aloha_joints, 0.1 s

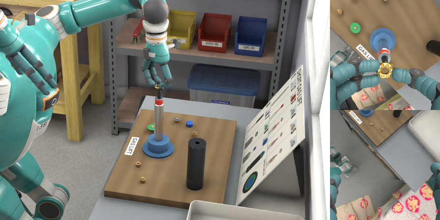R joints 107 131 -22 114 -37 105 -102, 272 -343 440, 37 24 -90, 75 -65 13, 126, tips 0 -75 146, 12 74 147, -12 74 147. L joints 132 45 -72 90 -74 98 31, 498 11 252, 6 -1 -100, 71 -70 5, 15, tips 0 18 130, 12 -15 131, -12 -15 131. Torso joints 373. Base. Camera 760 -1385 1040, -14 84 -52, 98 18 2
[2.304, 0.783, -1.265, 1.565, -1.294, 1.710, 0.544, 0.12, 0.000, 0.018, 0.130, 0.012, -0.015, 0.131, -0.012, -0.015, 0.131, 1.869, 2.288, -0.386, 1.985, -0.651, 1.831, -1.772, 1.00, 0.000, -0.075, 0.146, 0.012, 0.074, 0.147, -0.012, 0.074, 0.147, 0.373, 0.000, 0.000, 0.000]

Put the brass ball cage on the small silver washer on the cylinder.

[2.301, 0.793, -1.287, 1.589, -1.307, 1.679, 0.549, 0.00, 0.000, 0.015, 0.128, 0.012, -0.012, 0.129, -0.012, -0.012, 0.129, 1.868, 2.288, -0.382, 1.982, -0.650, 1.834, -1.771, 1.00, 0.000, -0.075, 0.146, 0.012, 0.074, 0.147, -0.012, 0.074, 0.147, 0.372, 0.000, 0.000, 0.000]
